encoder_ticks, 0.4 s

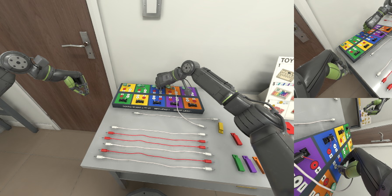R joints 77 19 -66 64 91 -58 -79, 649 -19 63, 55 9 -83, -21 98 -3, 0, tips 15 36 124, 16 57 126, 6 45 64, -10 43 57, -22 41 52. L joints 54 74 -33 100 100 -73 12, 468 331 144, -10 -37 -92, -96 29 -1, 0, tips 14 -41 123, 18 -52 125, 6 -44 68, -10 -42 60, -21 -40 55. Torso joints 241. Base. Head 6 42. Camera 105 10 467, 74 7 -67, 10 -100 0
2919,2268,1297,2771,3083,1385,1153,0,15,36,124,16,57,126,6,45,64,-10,43,57,-22,41,52,2664,2888,1671,3190,3186,1217,2188,0,14,-41,123,18,-52,125,6,-44,68,-10,-42,60,-21,-40,55,241,0,0,2048,2113,2526

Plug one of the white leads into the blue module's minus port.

2917,2275,1298,2780,3083,1385,1155,0,16,43,122,17,49,124,6,45,64,-10,43,57,-21,41,52,2664,2888,1671,3190,3186,1217,2189,0,15,-44,122,18,-50,124,6,-44,68,-10,-42,60,-21,-40,55,241,0,0,2048,2113,2526
